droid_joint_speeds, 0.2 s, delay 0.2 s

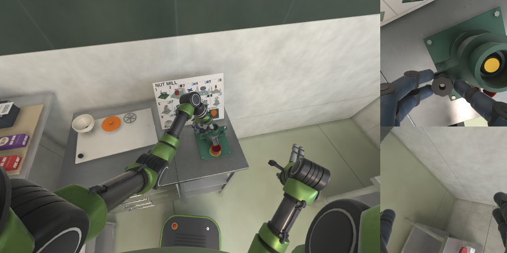R joints 29 -21 141 0 -108 0, 388 -392 246, 69 -38 -62, 55 -30 78, 126, tips 0 -75 146, 12 74 147, -12 74 147. L joints -19 28 70 39 -90 100, 593 -30 135, 2 1 -100, -20 -98 -1, 25, tips 0 22 145, 12 -21 146, -12 -20 147. Torso joints 825. Base. Camera 104 3 918, 54 4 -84, 7 -100 0

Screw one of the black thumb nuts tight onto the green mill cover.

[-0.01, 0.01, -0.01, 0.00, 0.00, 0.01, 0.00, 0.000, 0.000, 0.000, 0.000, 0.000, 0.000, 0.000, 0.000, 0.000, -0.20, -0.22, 0.31, -1.17, 0.72, 2.12, 0.89, 0.000, -0.029, -0.011, 0.000, 0.019, -0.005, 0.000, 0.024, -0.010, 0.000, 0.000, 0.000, 0.00]
